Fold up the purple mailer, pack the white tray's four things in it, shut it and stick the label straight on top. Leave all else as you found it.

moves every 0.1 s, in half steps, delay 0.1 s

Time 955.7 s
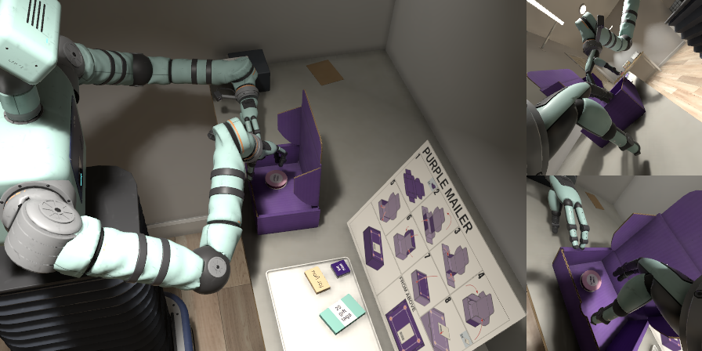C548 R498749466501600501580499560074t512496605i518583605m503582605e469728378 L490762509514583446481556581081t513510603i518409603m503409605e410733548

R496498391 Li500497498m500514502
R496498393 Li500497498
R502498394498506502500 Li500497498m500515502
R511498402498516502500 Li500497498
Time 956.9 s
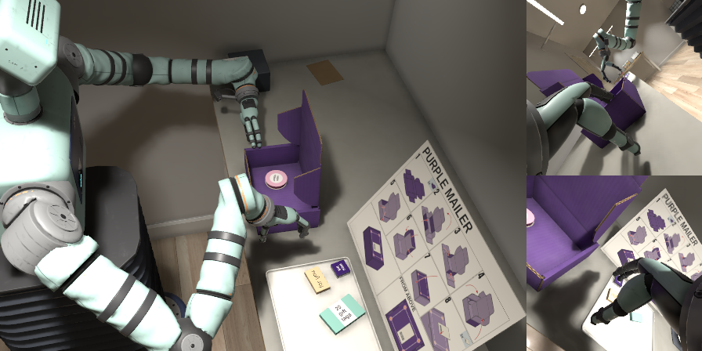C548 R509748421500600500598500518074t512496605i518583605m503582605e463727349 L490762509514583446481556581081t513510603i518411604m503411605e410733548

R531498465498536500500
R531498465498536500500
R531496465500536500500 Lm500513502
R531496465500538500500
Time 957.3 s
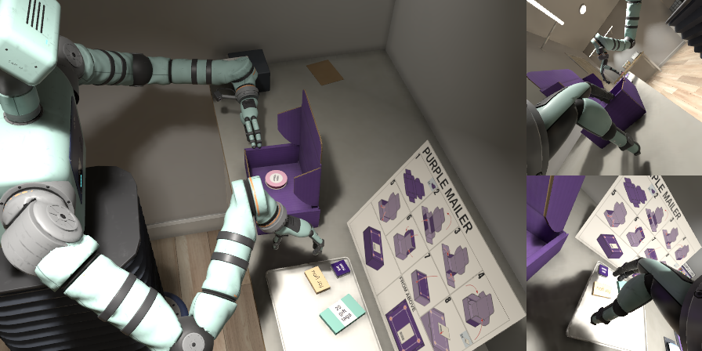C548 R516748413500600500600500490074t512496605i518583605m503582605e464726350 L490762509514583446481556581081t513510603i518411604m503411605e410733548

R531498465498538498500
R531498465498536498500 Li501500500
R531498465500536500500
R531498465500536500500 Lm500513502
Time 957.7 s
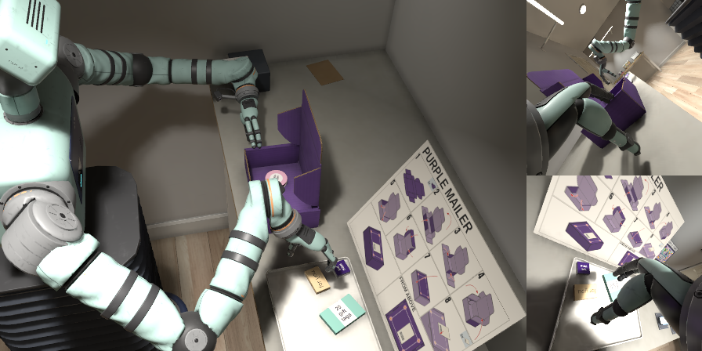C548 R523748406500600500593500463074t512496605i518583605m503582605e465725352 L490762509514583446481556581081t513510603i518411604m503411605e410733548

R531496465498536500500
R531496465498536500500
R529498465500536500500 Lm500512502
R529498465500536500500
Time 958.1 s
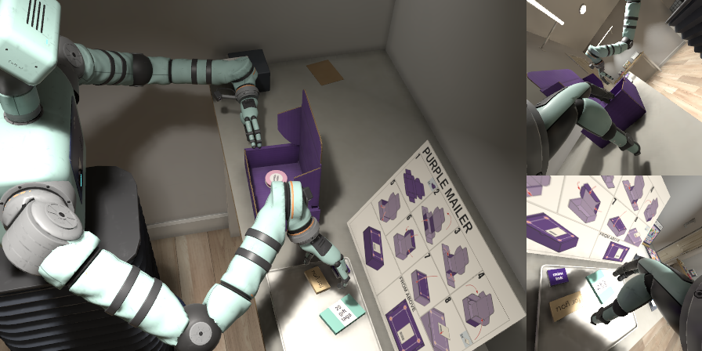C548 R530748398499600500579500439074t512496605i518583605m503582605e467724356 L490762509514583446481556581081t513510603i518411604m504411605e410733548

R531504463498534500500
R531516463498530498500 Li500500499
R526534468500518498500
R517546475 Li500500499
